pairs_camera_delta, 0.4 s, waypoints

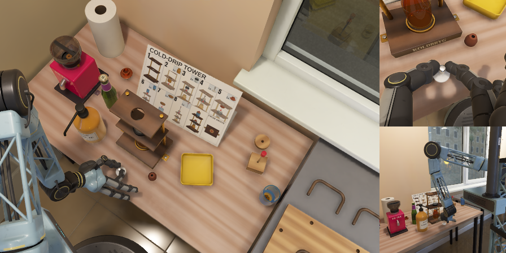R -284 170 1474, 62 -10 78, 52 80 -30, 7, tips 0 -17 175, 30 111 167, 0 13 178, -30 112 167. Base. Camera 1505, 3 -37 -93

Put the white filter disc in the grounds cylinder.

position x=+0 y=-31 z=-42 rotation rx=+3.3 ry=+5.5 rz=-2.2 grip=-7 thumb thumb_x=+0 thumb_y=+11 thumb_z=-4 index index_x=+0 index_y=-12 index_z=+7 middle middle_x=+0 middle_y=-17 middle_z=-7 ring ring_x=+0 ring_y=-13 ring_z=+8 | base forward=+0 left=+0 turn_left=+0.0
